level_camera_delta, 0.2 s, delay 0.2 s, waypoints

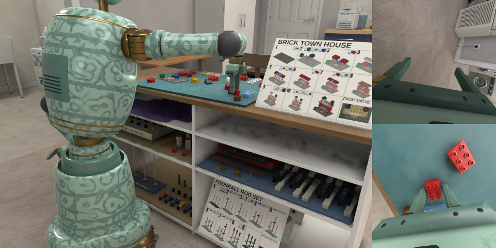R 222 334 1315, 0 100 -1, 56 1 83, 43. L -731 786 1410, -77 64 4, -58 -72 39, 110. Base. Camera 1148, 0 36 93, 100 1 0

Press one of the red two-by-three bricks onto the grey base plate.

R500500500 L500500501500500501500 B500501500
